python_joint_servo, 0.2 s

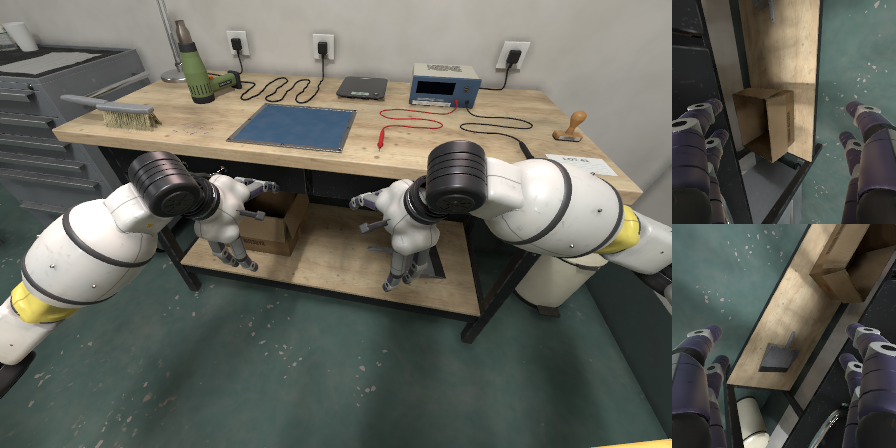R joints 71 40 -64 128 58 -96 60, 659 -167 715, 46 15 -88, 83 28 48, 202, tips 29 -117 235, 29 117 235, -29 117 235, -29 -117 235. L joints 52 32 -44 120 -137 96 -142, 762 180 702, 55 -20 -81, -76 28 -59, 202, tips 29 117 235, 29 -117 235, -29 -117 235, -29 117 234. Torso joints 380. Camera 169 -7 1247, 72 -6 -69, -8 -100 0
right.servo_j([1.232, 0.694, -1.121, 2.240, 1.004, -1.672, 1.040])
right.gripper.move(0.202)
right.move_thumb(0.029, -0.117, 0.235)
right.move_index(0.029, 0.117, 0.235)
right.move_middle(-0.029, 0.117, 0.235)
right.move_ring(-0.029, -0.117, 0.235)
left.servo_j([0.912, 0.566, -0.769, 2.086, -2.397, 1.668, -2.483])
left.gripper.move(0.202)
left.move_thumb(0.029, 0.117, 0.235)
left.move_index(0.029, -0.117, 0.235)
left.move_middle(-0.029, -0.117, 0.235)
left.move_ring(-0.029, 0.117, 0.234)
torso.move(0.380)

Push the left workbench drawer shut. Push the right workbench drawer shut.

right.servo_j([1.229, 0.698, -1.118, 2.220, 0.999, -1.658, 1.028])
right.move_index(0.029, 0.116, 0.235)
right.move_middle(-0.029, 0.120, 0.234)
right.move_ring(-0.029, -0.116, 0.235)
left.servo_j([0.913, 0.549, -0.765, 2.058, -2.412, 1.656, -2.500])
left.move_index(0.029, -0.117, 0.234)
left.move_middle(-0.029, -0.120, 0.233)
